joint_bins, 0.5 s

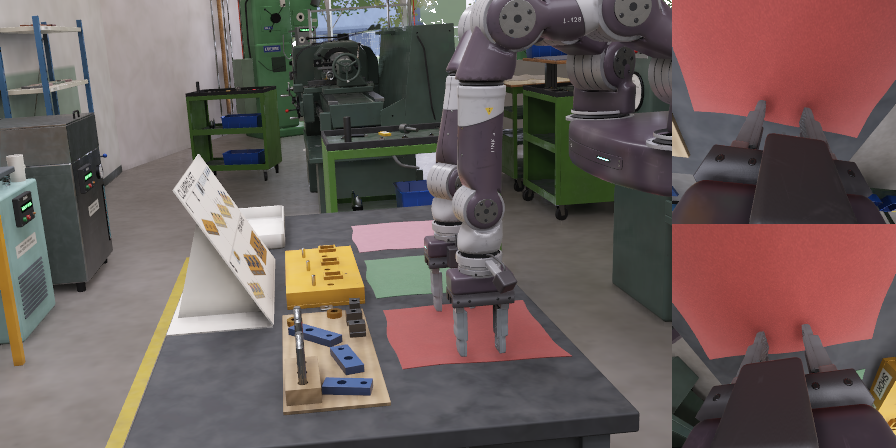R joints -31 56 25 84 0 15 -61, 399 12 20, -1 -1 -100, 100 3 -1, 50. L joints 4 52 28 97 4 3 -97, 395 214 19, 0 0 -100, -100 -3 0, 50. Torso joints 816. Base. Camera 635 1330 506, -2 -97 -24, -100 4 -6

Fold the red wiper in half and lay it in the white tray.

128 131 128 126 128 127 128 135 128 131 129 125 129 127 127 136 128 128 128 128
